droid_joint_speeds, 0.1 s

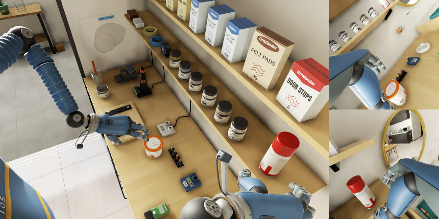R joints 133 43 39 111 43 47 -19, 842 -285 1475, 59 48 -65, 63 -78 0, 99, tips 26 12 198, 42 138 200, 11 137 199, -19 65 106. L joints 93 59 37 124 -26 51 -72, 602 301 1092, 43 1 -90, -83 40 -39, 135, tips 26 6 198, 42 -155 200, 11 -155 200, -18 -64 106. Torso joints 600. Camera 454 -408 2079, 30 62 -73, 90 -43 0

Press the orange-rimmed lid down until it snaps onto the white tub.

[0.00, 0.00, 0.00, 0.00, 0.00, 0.00, 0.00, 0.35, 0.000, 0.000, 0.000, 0.000, 0.000, 0.000, 0.000, 0.000, 0.000, 0.000, 0.000, 0.000, -0.08, 0.03, 0.06, 0.00, -0.06, 0.02, -0.02, 0.12, 0.000, 0.000, 0.000, 0.000, 0.000, 0.000, 0.000, 0.000, 0.000, 0.000, 0.000, 0.000, 0.005]
